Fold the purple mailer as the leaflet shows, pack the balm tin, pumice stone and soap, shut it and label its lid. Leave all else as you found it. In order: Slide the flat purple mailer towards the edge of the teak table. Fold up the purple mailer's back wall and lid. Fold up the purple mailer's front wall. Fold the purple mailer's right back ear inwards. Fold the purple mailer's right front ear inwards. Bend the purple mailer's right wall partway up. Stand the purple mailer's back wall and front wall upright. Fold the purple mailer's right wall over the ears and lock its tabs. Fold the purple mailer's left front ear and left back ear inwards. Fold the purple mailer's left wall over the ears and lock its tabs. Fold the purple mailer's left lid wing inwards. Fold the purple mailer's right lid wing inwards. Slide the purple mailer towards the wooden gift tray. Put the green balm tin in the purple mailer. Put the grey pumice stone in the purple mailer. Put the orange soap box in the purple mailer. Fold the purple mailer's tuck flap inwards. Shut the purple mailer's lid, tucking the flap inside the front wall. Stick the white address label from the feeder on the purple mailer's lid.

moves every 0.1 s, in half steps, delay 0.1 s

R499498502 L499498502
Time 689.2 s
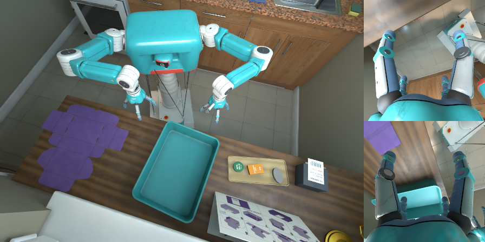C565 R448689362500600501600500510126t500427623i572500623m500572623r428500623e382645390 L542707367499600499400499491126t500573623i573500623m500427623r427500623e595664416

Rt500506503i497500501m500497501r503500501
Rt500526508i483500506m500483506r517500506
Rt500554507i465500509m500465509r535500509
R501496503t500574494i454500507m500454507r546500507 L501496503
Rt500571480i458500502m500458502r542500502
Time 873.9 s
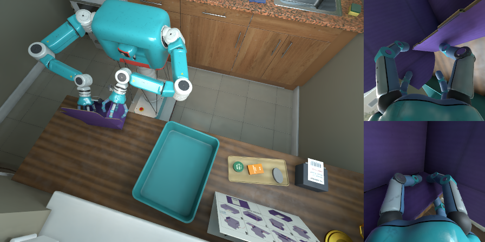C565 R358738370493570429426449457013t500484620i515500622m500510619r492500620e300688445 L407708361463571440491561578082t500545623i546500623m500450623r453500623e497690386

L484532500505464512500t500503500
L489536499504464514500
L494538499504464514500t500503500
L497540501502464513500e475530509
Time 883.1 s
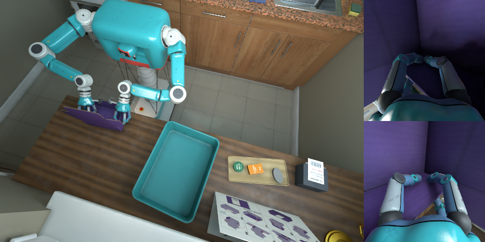C565 R358739370492571430425449457016t500483621i515500622m500511619r491500620e301688444 L409737361478570432447550568014t500509624i512500620m500481621r484500621e492711392

L497528496
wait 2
R496512503t500501500i497500499m500497499r502500500 L497526496t500496498m500501500r502500500
R496510503i499500500m500499500r501500500 L497522496t500499500m500501500r501500500
Rt500499500i501500500m500501500r499500500 L497518496t500501500i501500500m500499500r499500500
R496504503t500497500i502500500m500503500r497500500 L497514496t500503500i503500500m500497500r497500500
R498488508t500496500i504500500m500504500r496500500 L497502501t500504500i504500500m500496500r496500500
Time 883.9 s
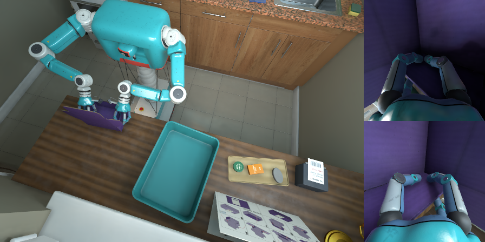C565 R358739370492571430425449457017t500482621i517500622m500512620r490500620e301688444 L409737361478570432447550569016t500510624i513500620m500480621r483500621e492711392

R499462513t500494500i507500500m500508501r492500501 L499484506t500507500i507500501m500493501r494500501
R502426522t500483501i516500501m500518503r479500502 L502448517t500521499i516500502m500485501r484500501
R507408529502496501500t500475501i523500501m500526503r471500502e490440506 L506414526496500500500t500528497i520500502m500482501r481500501e492464486
R511424526506486506500t500472501i528500501m500531502r467500502 L511416522496510503500t500519499i515500502m500487501r486500501e512460486
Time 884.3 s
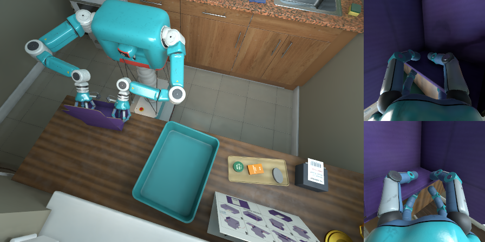C565 R358728373493572431426450456040t500470622i527500623m500523621r478500622e299683445 L409730363479569431446551567040t500523624i523500622m500471622r474500622e491710391

R514454517511476508500t500474501i528500500m500531501r469500501 L517438511496520507500t500507500i508500501m500494501r494500501e539472492
R516478509515470510500t500485500 L521464500495528509500t500498501m500501501r500500501
R514488503517468511500 L520478493492532510500m500504500
R514494503517468511500r495500499 L519488490492532510500
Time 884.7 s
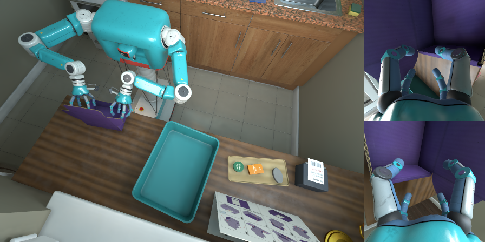C565 R361720376500577436439450439101t500442623i555500623m500556624r445500624e298673446 L413719365465565433455551574060t500536623i534500623m500462623r464500623e498704389

R514498503515468510500i502500500 L520492488494532511500
R512500502515468510500 L520492488494534511500m500501500
R515500501515468510500i501500500 L520494488494534511500
R515500501515468510500 L518494487494534511500
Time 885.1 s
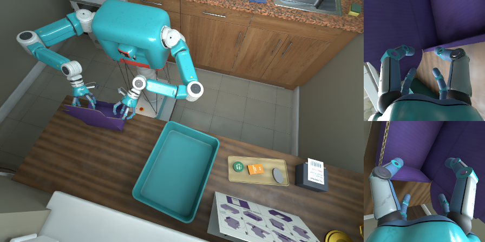C565 R364720377508584446459454421104t500441623i558500623m500558623r442500623e299670445 L416717362444559442471552580056t500535623i534500623m500465623r465500623e514703393

R513500501517468511500e514486487 L518494487493534508500e560478524
R513500501517468511500e517486486 L518492487493534508500e555472521
R515500501515468510500e518492485 L518492487494534511500e548470520
R514502503515468510500 L518494487494534511500
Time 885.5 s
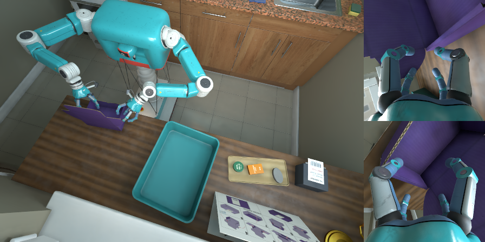C565 R367720377512590459483461409104t500441623i558500623m500558623r442500623e302667443 L420716360428553455488554583056t500535623i534500623m500465623r465500623e527699398

R513500501515468510500 L518492487494534511500
R515500501515468510500 L518492487494532511500
R515500501515468510500 L518492485494530511500e514488508
R513502501515468510500 L517492486492532510500e504524509
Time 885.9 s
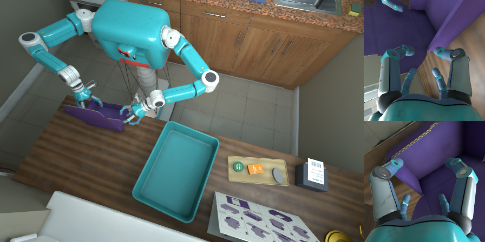C565 R371721377513596474511473405104t500441623i558500623m500558623r442500623e308667438 L424714356414544474506558581056t500535623i534500623m500466623r465500623e535691401

R513504501517468511500 L517492486492534510500e493550508
R516506500517468511500 L517492486494534511500e483554502
R516508500515468510500 L516492484494534511500
R515512497515468510500 L513490480492534510500
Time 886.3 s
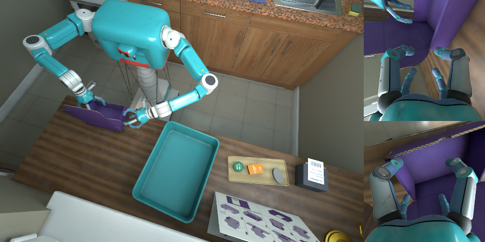C565 R374723377510599489536486408104t500441623i558500623m500558623r442500623e315667433 L427713353407537495520562575056t500535623i534500623m500466623r465500623e532701402

R516518495515470510500 L512492474492534510500
R517542489511476508500 L509492459494534511500
R515566481508482507500 L501492444494530511500
R509580480504490505500 L482494429494518506500
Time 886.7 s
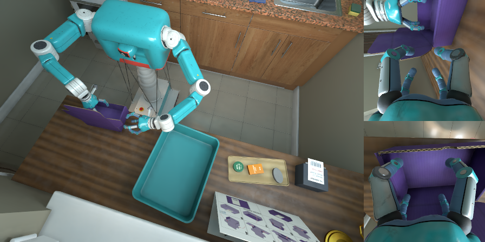C565 R377730376505600498552496415104t500441623i558500623m500558623r442500623e322670429 L429712346406530514532567567056t500535623i534500623m500466623r465500623e524706398

R507576483e527542488 L464496421
R505562491e514532496 L437498452
R503548499e508524498 L418498487501500498500
R501526503 L442500502
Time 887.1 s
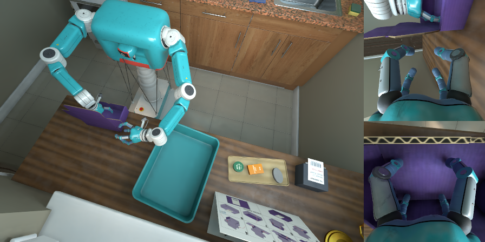C565 R378744372503600499554497416104t500441623i558500623m500558623r442500622e329679426 L417711335406529519534569564056t500535623i534500623m500466623r465500623e499701389

R501526503 L477500501
hold
Rt500501501r500500501
Rr500500502 L500498500
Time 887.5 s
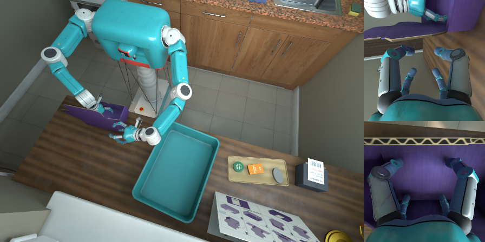C565 R378745372502600499554499416104t500441622i559500623m500558623r441500622e330679426 L414711335406529519534569564056t500535623i534500623m500466623r465500623e497701388

L499494513
L500488530498502499500
L498486540
Rt500501502 L495488543496502500500
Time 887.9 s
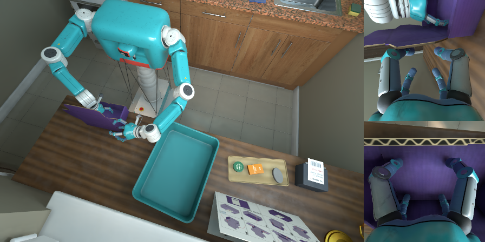C565 R378744372501600499554499416104t500441623i559500623m500558623r442500623e330678426 L414709339407530519535569563056t500535623i534500623m500466623r465500623e501702389

L489492542493504501500e530506507
Rt500501501i500500501r499500501 L482496538490506501500i501500500
L471498532490504501500
L463498530495502502500i504500501
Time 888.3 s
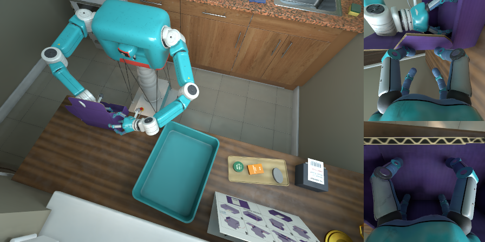C565 R378744372501600500554499416104t500441624i559500623m500558623r441500623e330679426 L411708348407530520536573558056t500535623i530500621m500466623r465500623e507705391

L454500525502500501500i506500502
L449502522505500498500i511500504
L456504517i516500507
Rt500505501i502500500r506500502 L474502511501500498500i521500508
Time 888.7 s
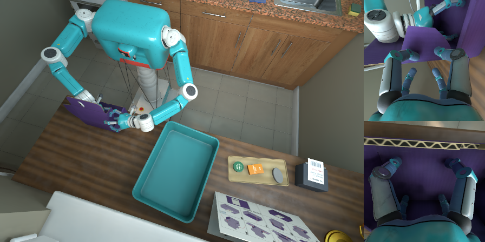C565 R378745372502600500554499416107t500438623i557500623m500558623r436500622e329679426 L404708352407530521536572559056t500535623i524500619m500466623r465500623e506705391

Rt500506501r507500502 Li516500504
Rt500507501i503500500r508500502
Rr509500502
Ri496500501m500495501 Lt500496500i497500499r505500500
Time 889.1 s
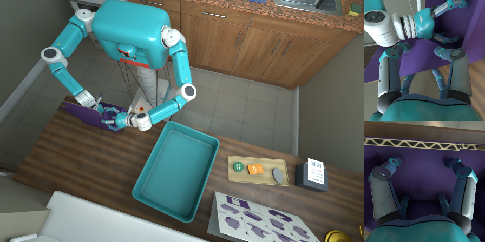C565 R378745372502600500554499416107t500438623i557500623m500558623r436500623e330679426 L403708353407530520536572559056t500535623i543500625m500465623r465500623e504706391

Rt500512501i488500501m500487501r515500502 L495498497t500488500i488500498r513500500
Rt500517501i481500500m500480500r523500502 L493498496501498498500t500488500i487500498
Ri480500500m500480500 L490500497503498499500t500488500i486500499r499500500
Rt500515501i486500500m500487500r520500502 L490498497t500487500i486500499r497500499
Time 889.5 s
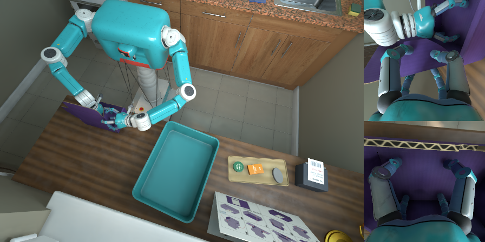C565 R378744372502600499554498416096t500440623i551500623m500550624r439500623e329679426 L402708352407531520536572559046t500524623i535500624m500465623r471500625e503705391

Rt500509501i497500501m500499501r515500501 L489498496503500499500t500488500i486500499
R501526503t500506501i503500501m500506501r510500501 L489500494t500494499i486500499
Rt500503501i505500501m500508501r508500501 L489502496503500499500t500496499i487500499
Rt500502500i507500500m500510500r505500501 L490502497503498499500i487500500
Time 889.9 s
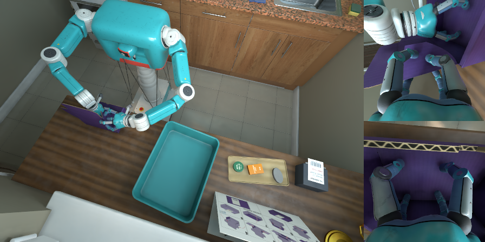C565 R378744372502600499554498416086t500444623i546500623m500543624r442500623e329679426 L400708352407530520536571560034t500512623i523500624m500465623r468500623e502705390

Rt500501500i508500500m500511500r504500501 L491500495503498499500t500497499i496500498m500506499r506500499
Ri509500500m500511500r503500501 L490498492t500492496i491500494m500513497r514500496
Rt500500501 L489500494503500499500t500488493i485500489m500521493r521500492
Ri509500501m500505500r502500501 L490500497t500488493i484500490m500520493r520500492
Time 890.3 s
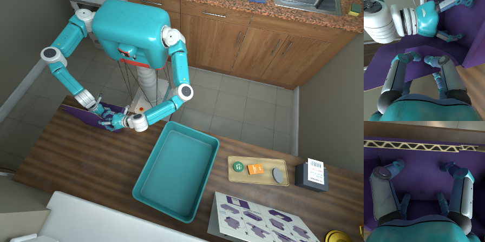C565 R378744372502600499554498416096t500443623i547500623m500553624r442500623e329679426 L398708351407530520536570562025t500508621i514500621m500471622r474500622e500705390

Ri509500500 L490496497503500499500t500488494i489500494m500514495
Ri509500500m500502499 L491496495t500493497i498500500m500500501r504501499
Rt500499500r501500501 Li497500500m500498502r503501500
Lt500492496i495500498m500501501r505501499
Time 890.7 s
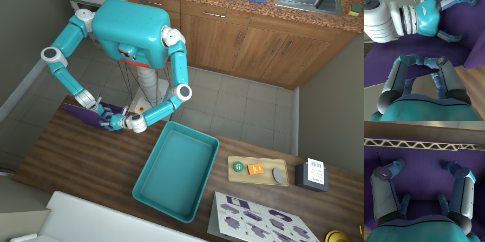C565 R378744372502600499554499416099t500443623i551500623m500555624r442500623e329679426 L397708350407531520536569563010t500505620i508500618m500482619r482500619e498704389

Rm500501500 Lt500490494i492500496m500505498r508501497
Ri506500500 Lt500489493i491500494m500508497r510501496
Rt500511500i491500500m500487500r511500501 Lt500492495i493500496m500505498r507501497
R500524504t500524498i473500496m500468496r529500498 L503496499t500497498i498500499m500501500r502500499
R500522504t500538493i454500486m500451486r549500489 L508496498t500501500i501500500m500498500r499500500
R501518503t500546487i447500475m500448475r560500478 L515496494t500502500i503500500m500497500r497500500
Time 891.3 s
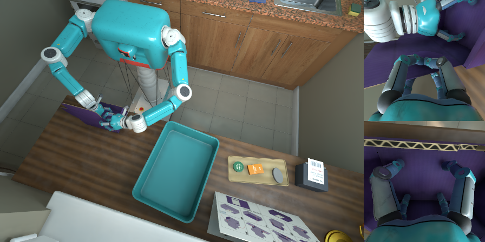C565 R378744372502600499554498416088t500446623i547500623m500547623r443500623e329679426 L397708350407531521537569563010t500505621i508500618m500482620r483500620e498704389

R505516503t500540485i462500477m500463478r550500476 L524498493500498500500t500503500i504500500m500496500r497500500
R503508499t500493505i522500510m500522510r485500507 L547498494t500503499i504500500m500495500r496500500e539498508
R501494503t500477511i526500513m500525513 L572498498t500521501i515500503m500483502r485500502e557498513
R501490503t500474511i528500513m500527512 L571498500t500533500i525500504m500471502r472500502e552500513
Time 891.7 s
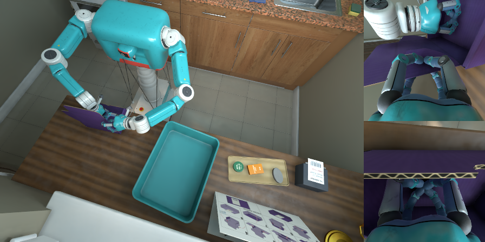C565 R378747372503600500554498416006t500489612i507500610m500508611r492500611e329680426 L402708349407530520536569563018t500509621i512500618m500478620r478500620e502704390

R499504502t500478506m500516504r482500505 L478498502t500535501i532500504m500468502r468500502
Rt500482504m500507502r486500503 Lt500530500i533500502m500470501r469500501
Rt500484504i505500501r487500503 Lt500522501i529500501m500478500r477500500
Rt500485503r487500502 Li524500499m500489500r488500500
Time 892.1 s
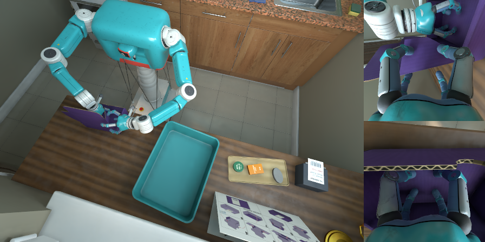C565 R378744372504600499554497416055t500467622i533500623m500535623r469500622e329679426 L404708349407531520536569563094t500549623i545500624m500442623r444500623e503704390

Ri501500500 Lm500498500r498500500
Rr492500501 Li505500499m500504500r504500500
R495506504500500500500t500493501 L512500507499500497500i498500500m500506500r505500500
R496484507t500496501r496500501 L547502519499502490500
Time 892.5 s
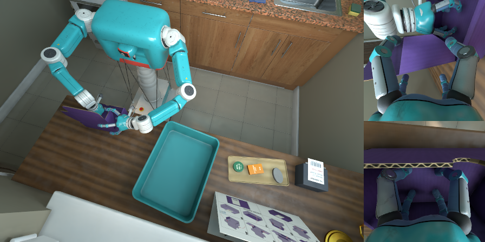C565 R378744372503600499554498416063t500459624i535500623m500535623r462500623e329679426 L404708349407530520536569563109t500559623i563500623m500437623r438500623e504704390

R497458510500502500500t500498501r497500501 L576504528495502484500
R501438510499502502500t500506500r503500500 L587502532494504481500
R501428510t500509499r506500500 L576504540495504479500i499500500
R498414512499500497500r506500499 L546504550495504472500
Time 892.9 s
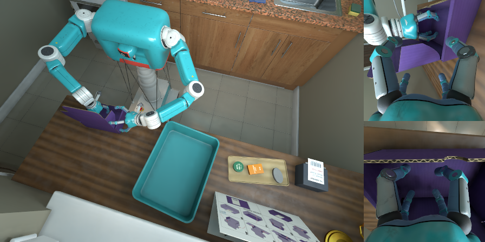C565 R378735374502600500554499416063t500459625i535500623m500535623r460500624e328673427 L420709355412542520545566560105t500559623i560500623m500441623r441500623e520700394

R487412520499500490500t500505499 L516504559493506467500e530454503
R468434526494502478500 L499502556491506466500e510452494
R451464528492504468500r501500500 L489506549491504466500e495454488
R443482528492502464500r501500500e405512557 L481506542491502466500
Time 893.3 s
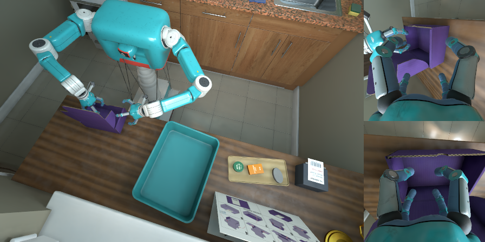C565 R374720377513599496552490415057t500465623i535500623m500535623r464500623e314668434 L424712366425563520562556555105t500559623i559500623m500441623r441500623e523691394

R445488529491502466500 L475504537491502466500
R445490529491502466500 L471506532491500466500
R443492528492502464500 L467506527491500466500
R444492527492502464500 L461508524490500465500
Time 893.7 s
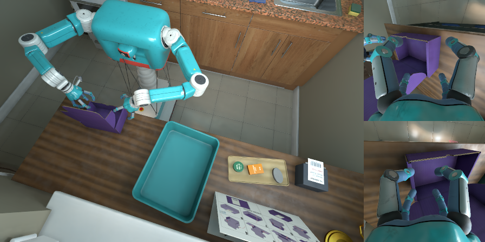C565 R364718382535593491547474416057t500465623i535500623m500535623r465500623e300671444 L420714373441579516573544552105t500559623i559500623m500441623r441500623e517684390

R447492526491502466500 L460508524489500466500
R447492526491502466500 L455506523491500467500
R447492521491502466500 L451506523491500466500
R449492511491502466500 L441508525490500465500
